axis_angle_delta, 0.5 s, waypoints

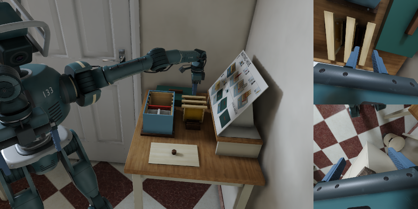R 346 -63 344, 0 0 -100, 0 100 0, 110. L 173 793 146, -1 -1 -100, -68 74 0, 33. Base. Camera 844 -97 762, -62 56 -54, 66 75 1

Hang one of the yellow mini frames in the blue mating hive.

right position: 0.0 -0.1 0.0
left position: 0.2 0.3 -3.9; rotation: 0.85 -0.31 0.42 1.1
base: 0.0 0.0 0.0
